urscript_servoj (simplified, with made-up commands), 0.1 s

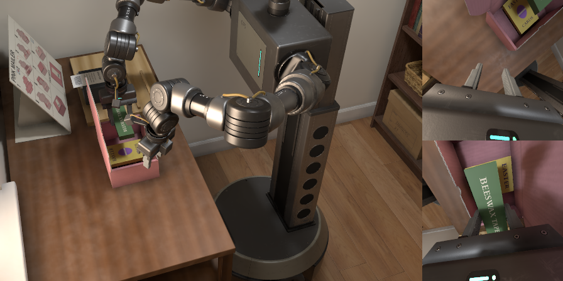R joints 107 4 -116 84 -66 20 -99, 556 -57 914, 0 1 -100, 100 0 0, 49. L joints 116 40 -113 112 -61 16 -70, 518 218 982, 8 -25 -96, -82 -57 8, 44. Torso joints 685. Base. Camera 750 1309 2096, -26 -68 -69, -94 34 2
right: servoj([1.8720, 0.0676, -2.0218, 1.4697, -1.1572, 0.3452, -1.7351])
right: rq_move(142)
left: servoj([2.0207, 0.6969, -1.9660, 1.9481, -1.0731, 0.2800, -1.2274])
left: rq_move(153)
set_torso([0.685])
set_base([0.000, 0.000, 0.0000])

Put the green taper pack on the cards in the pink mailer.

right: servoj([1.8556, -0.0318, -2.0181, 1.3600, -1.1599, 0.3709, -1.7326])
right: rq_move(170)
left: servoj([2.0211, 0.6939, -1.9648, 1.9493, -1.0735, 0.2796, -1.2233])
set_base([0.000, 0.000, -0.0003])
